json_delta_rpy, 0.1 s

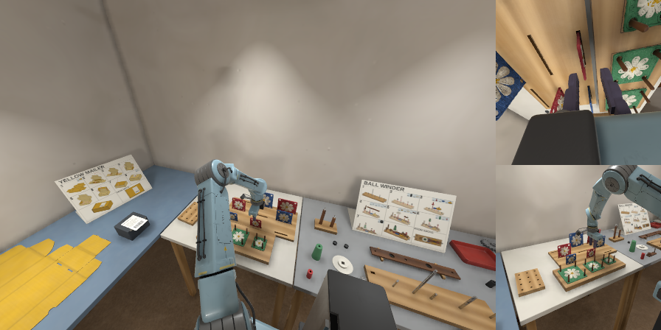R 157 -555 109, -1 1 -100, 0 100 1, 30. Base. Camera -29 99 818, 30 -82 -50, -94 -34 0

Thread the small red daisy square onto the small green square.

{"arm": {"position": {"x": -0.1, "y": -0.2, "z": -3.0}}}
